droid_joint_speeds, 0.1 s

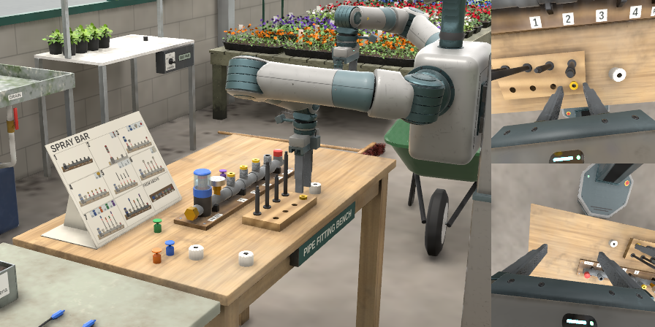R joints 107 59 -87 131 -73 97 -107, 440 -282 268, 0 0 -100, 0 100 0, 128. L joints 98 24 -114 127 83 -69 -77, 440 72 65, 0 0 -100, 0 -100 0, 50. Torso joints 690. Base. Camera -354 2110 842, 41 -86 -31, -90 -44 0

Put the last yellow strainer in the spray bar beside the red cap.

[0.00, 0.00, 0.00, 0.00, 0.00, 0.00, 0.00, 0.00, -0.06, -0.01, -0.04, -0.02, -0.08, 0.02, 0.02, 0.61, -0.001, 0.000, 0.000, 0.00]
